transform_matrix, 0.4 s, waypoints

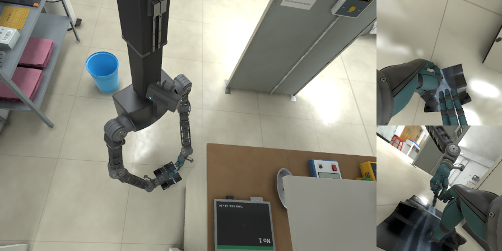R 337 -68 42, 9 49 -87, 18 85 50, 96, tips 15 -8 123, 21 103 125, 4 103 125, -13 103 121. L 348 5 66, 13 -89 -43, 7 -42 90, 0, tips 33 -78 94, 28 -110 122, 6 -40 64, -10 -37 59. Base. Camera 552 -416 1910, -21 38 -90, 68 72 15
right matrix: -0.979 0.180 0.095 0.337 0.204 0.846 0.492 -0.068 0.009 0.501 -0.865 0.042; gripper: 0.096; thumb: 0.015 -0.008 0.123; index: 0.021 0.103 0.125; middle: 0.004 0.103 0.125; ring: -0.013 0.103 0.121
left matrix: 0.990 0.067 0.127 0.348 0.143 -0.423 -0.895 0.005 -0.006 0.904 -0.428 0.066; gripper: 0.000; thumb: 0.033 -0.078 0.094; index: 0.028 -0.110 0.122; middle: 0.006 -0.040 0.064; ring: -0.010 -0.037 0.059
base: 0.000 0.000 0.000

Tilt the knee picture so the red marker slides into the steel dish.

right matrix: -0.979 0.180 0.095 0.336 0.204 0.846 0.493 -0.070 0.008 0.502 -0.865 0.041; gripper: 0.092; thumb: 0.016 -0.004 0.124; index: 0.021 0.102 0.125
left matrix: 0.989 0.073 0.125 0.345 0.144 -0.415 -0.898 0.002 -0.013 0.907 -0.421 0.064; thumb: 0.032 -0.079 0.095; index: 0.028 -0.112 0.121; middle: 0.005 -0.039 0.064
